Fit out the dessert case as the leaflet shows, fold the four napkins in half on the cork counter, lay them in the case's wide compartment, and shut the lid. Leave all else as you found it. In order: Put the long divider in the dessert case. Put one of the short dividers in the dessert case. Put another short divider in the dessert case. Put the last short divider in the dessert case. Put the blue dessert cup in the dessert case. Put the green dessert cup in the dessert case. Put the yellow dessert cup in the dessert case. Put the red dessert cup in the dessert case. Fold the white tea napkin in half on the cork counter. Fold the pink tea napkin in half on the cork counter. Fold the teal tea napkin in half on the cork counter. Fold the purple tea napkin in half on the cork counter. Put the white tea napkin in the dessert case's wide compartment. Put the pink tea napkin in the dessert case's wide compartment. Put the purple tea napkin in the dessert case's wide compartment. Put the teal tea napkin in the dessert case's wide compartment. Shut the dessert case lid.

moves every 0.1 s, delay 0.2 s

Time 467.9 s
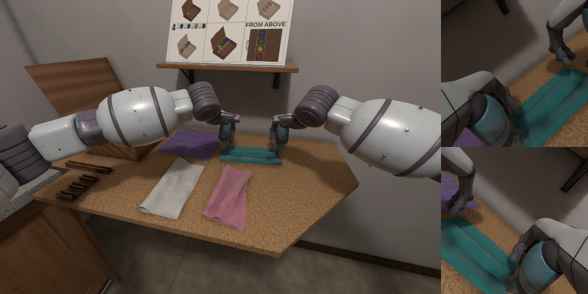C532 R554589398499599514495486599028t522534653i530583654m506582655e636557282 L505589403505599513465514408029t522466653i530418655m506417654e388552323 E510532

R500508498496503500500t500503500i500496500m500495500 L499508501496497502500t500501500i500501500m500501500e506500503
R500509499496502500500 L499508502497496502500t500495499i500504499m500501499
R501508500496502500500t500504500i500496500m500497500 L500507502497496502500t500499500i500501500m500501500
R501507499497502499500t500504499i500497499 L501508501497497501500t500499500i500502500m500501500
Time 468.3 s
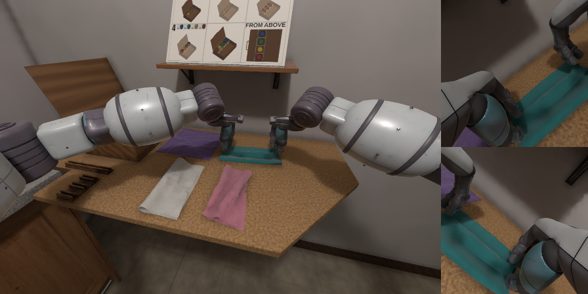C532 R554592397501600509498491600021t522537653i530579655m506579654e634558283 L505593403502600508469509405017t522461653i530425655m506424654e391551324 E510532

R500508499497502499500t500499500i500499500 L500508501497498501500t500495499i500504499m500503500
R500508499t499500500i500499500 L499509500t500499500i500499500m500501500
R499509500t500504499i500497499m500498499 L500508500t500498500i500501500
R500509500t500499500i500501500m501500500 L500510500t499502501i500497500m500499500
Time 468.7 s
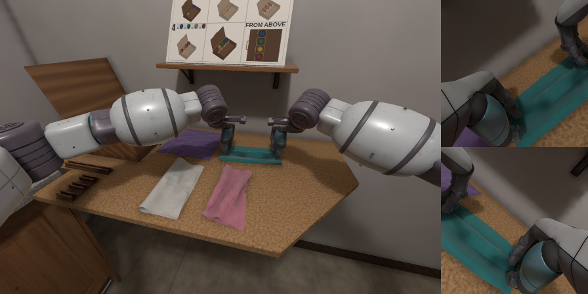C532 R554596396501600504501496600012t522542653i530574654m506575654e633558284 L504596403500600504473504404013t522459653i530426655m506425654e393551326 E510532

R500509500t500502500i500498500m500499500 L500509500i500498500
R501507500t500498501i500502501m500501500 L500508500
R500506500 L500506500
Rm500501500
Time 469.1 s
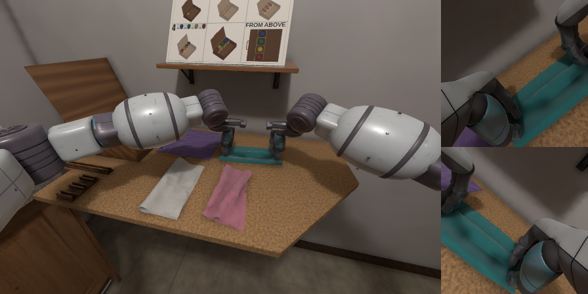C532 R554599396502600502501498600011t522542652i530573654m506574654e632560284 L504600403499600503474503404011t522458653i530427654m506426654e394553326 E510532

hold
hold
hold
R500501500 L500501500
hold
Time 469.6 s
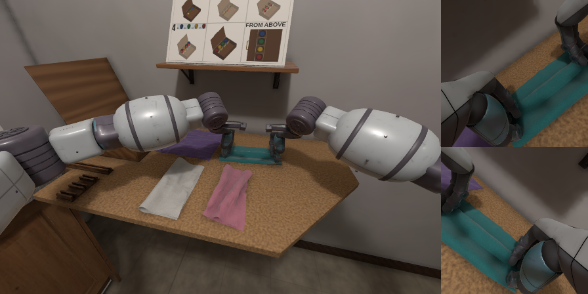C532 R554601396502600503501497600013t521541653i530574655m506575654e632561284 L504602403499600503474503404013t521459653i530425654m506425654e393554325 E510532

R500502500 L500502500
R500502500 L500502500
R500502500 L500502500
R501502500 L500502501
